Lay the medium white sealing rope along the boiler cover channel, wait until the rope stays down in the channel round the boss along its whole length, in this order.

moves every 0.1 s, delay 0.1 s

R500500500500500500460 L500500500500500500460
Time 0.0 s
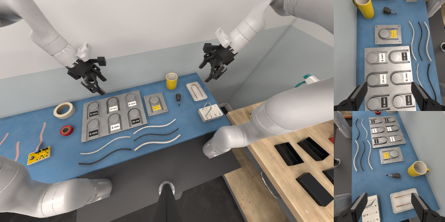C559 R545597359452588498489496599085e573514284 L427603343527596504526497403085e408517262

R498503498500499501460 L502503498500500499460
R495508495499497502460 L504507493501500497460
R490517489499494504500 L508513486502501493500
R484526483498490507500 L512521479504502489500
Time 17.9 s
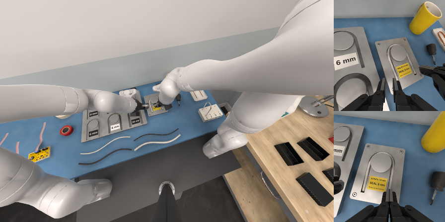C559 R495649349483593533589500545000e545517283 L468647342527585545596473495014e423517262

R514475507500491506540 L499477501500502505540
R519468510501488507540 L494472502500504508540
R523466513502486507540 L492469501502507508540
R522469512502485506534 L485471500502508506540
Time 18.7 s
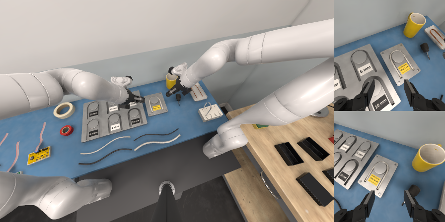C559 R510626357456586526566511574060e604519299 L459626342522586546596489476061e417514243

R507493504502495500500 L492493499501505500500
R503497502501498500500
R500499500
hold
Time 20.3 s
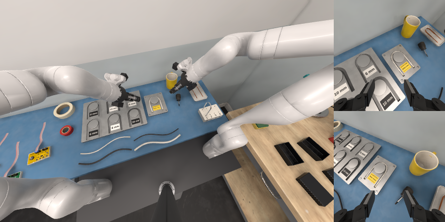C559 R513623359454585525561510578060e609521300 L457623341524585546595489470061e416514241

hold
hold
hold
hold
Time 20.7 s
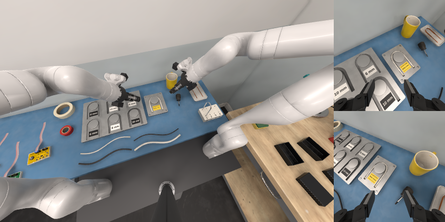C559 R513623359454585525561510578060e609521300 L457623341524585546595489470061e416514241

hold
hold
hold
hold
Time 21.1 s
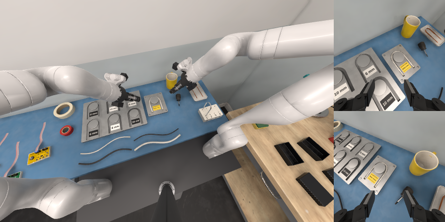C559 R513623359454585525561510578060e609521300 L457623341524585546595489470061e416514241

hold
hold
hold
hold
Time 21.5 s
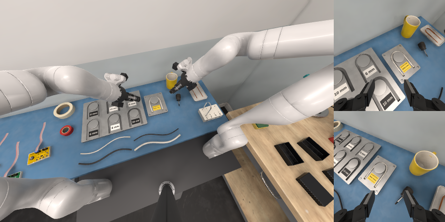C559 R513623359454585525561510578060e609521300 L457623341524585546595489470061e416514241

hold
hold
hold
hold
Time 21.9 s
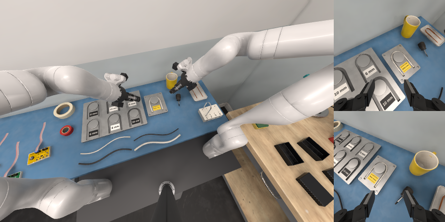C559 R513623359454585525561510578060e609521300 L457623341524585546595489470061e416514241

hold
hold
hold
hold
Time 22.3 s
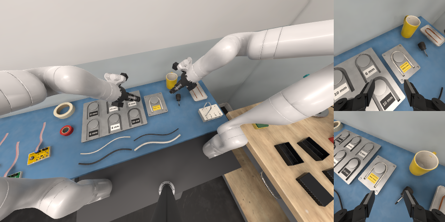C559 R513623359454585525561510578060e609521300 L457623341524585546595489470061e416514241

hold
hold
hold
hold
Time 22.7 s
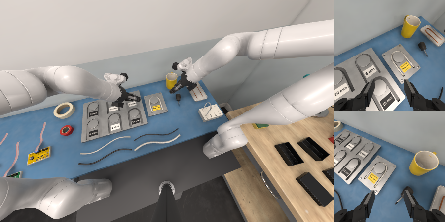C559 R513623359454585525561510578060e609521300 L457623341524585546595489470061e416514241

hold
hold
hold
hold
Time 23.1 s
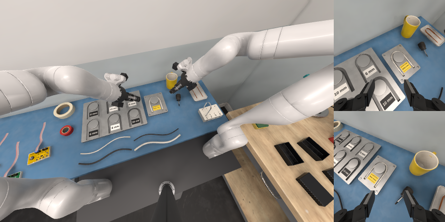C559 R513623359454585525561510578060e609521300 L457623341524585546595489470061e416514241

done
